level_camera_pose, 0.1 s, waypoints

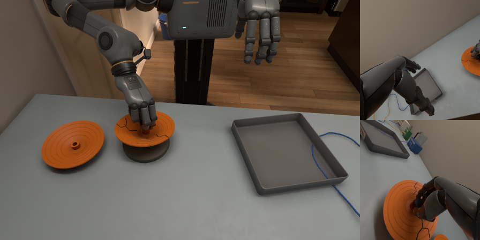R -100 438 405, -3 98 -20, 55 -15 -82, 21, tips 17 28 123, 25 68 125, 6 64 124, -13 40 61. L 156 241 471, 0 100 0, -9 0 100, 96, tips 17 13 122, 29 -106 123, 6 -107 125, -18 -107 121. Base. Camera 517, 0 73 69, 100 0 0
R475610351497598480555485418021t500500500i500500500m500500500r500500500 L539560368500600500491500600096t500500500i500500500m500500500r500500500 B500500500

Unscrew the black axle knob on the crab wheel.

R475610351498598481571488431007t501511497i499492498m500494498r500500498
